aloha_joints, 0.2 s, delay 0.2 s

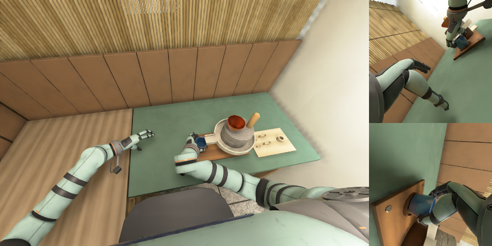R joints 16 17 -55 115 7 -128 62, 371 -142 57, 19 -72 -66, 96 27 -1, 49, tips 13 6 105, 17 68 105, 4 69 105. L joints 9 38 -28 105 100 -37 -49, 418 110 63, 29 -50 -82, -41 70 -58, 81, tips 13 10 103, 18 -89 104, 3 -89 105. Torso joints 316. Base. Camera 96 -12 617, 58 -11 -80, -17 -98 1
[0.161, 0.668, -0.481, 1.828, 1.740, -0.640, -0.849, 1.00, 0.013, 0.010, 0.103, 0.018, -0.089, 0.104, 0.003, -0.089, 0.105, 0.276, 0.294, -0.953, 1.999, 0.116, -2.236, 1.078, 0.61, 0.013, 0.006, 0.105, 0.017, 0.068, 0.105, 0.004, 0.069, 0.105, 0.316, 0.000, 0.000, 0.000]

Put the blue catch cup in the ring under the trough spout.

[0.161, 0.668, -0.481, 1.828, 1.739, -0.640, -0.849, 1.00, 0.013, 0.010, 0.103, 0.018, -0.089, 0.104, 0.003, -0.089, 0.105, 0.270, 0.317, -0.957, 1.995, 0.108, -2.209, 1.084, 0.43, 0.014, 0.022, 0.104, 0.016, 0.058, 0.104, 0.004, 0.064, 0.104, 0.316, 0.000, 0.000, 0.000]
